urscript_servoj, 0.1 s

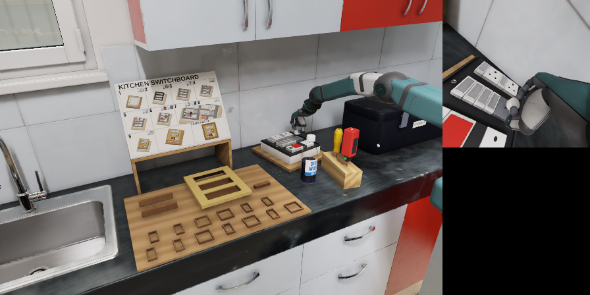R joints 94 72 41 31 0, 18 -788 104, 0 1 -100, -8 -100 -1, 10, tips 17 30 106, 17 66 107, 6 44 65. Torso joints 698. Base. Camera 877 261 652, -36 -83 -42, -91 42 -6
servoj([1.6432, 1.2516, 0.7078, 0.5415, 0.0043])
rq_move(228)
set_thumb([0.017, 0.030, 0.106])
set_index([0.017, 0.066, 0.107])
set_middle([0.006, 0.044, 0.065])
set_torso([0.698])
set_base([0.000, 0.000, 0.0000])

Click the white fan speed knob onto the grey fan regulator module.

servoj([1.6416, 1.2688, 0.7063, 0.5239, 0.0058])
rq_move(255)
set_thumb([0.017, 0.032, 0.105])
set_index([0.017, 0.063, 0.106])
set_middle([0.006, 0.044, 0.066])
set_base([0.000, 0.000, 0.0005])
